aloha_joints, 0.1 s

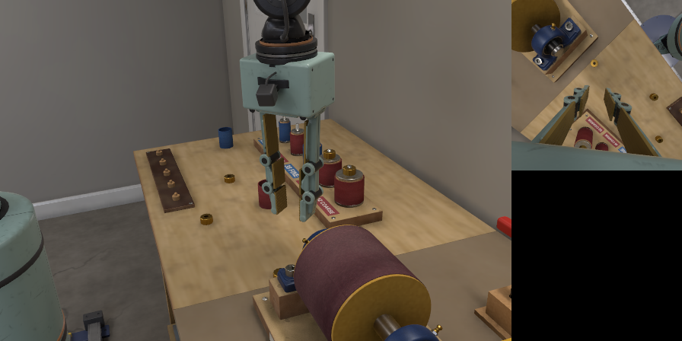R joints 113 26 121 1 33 -63, -215 -572 903, 1 0 -100, 78 62 0, 41. Torso joints 19. Base. Camera -930 -314 1300, 88 -24 -41, -29 -95 -6
[1.980, 0.459, 2.105, 0.016, 0.576, -1.096, 0.23, 0.019, 0.000, 0.000, 0.000]

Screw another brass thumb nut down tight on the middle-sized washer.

[2.025, 0.459, 2.127, 0.000, 0.553, -1.285, 0.23, 0.019, 0.000, 0.000, 0.000]
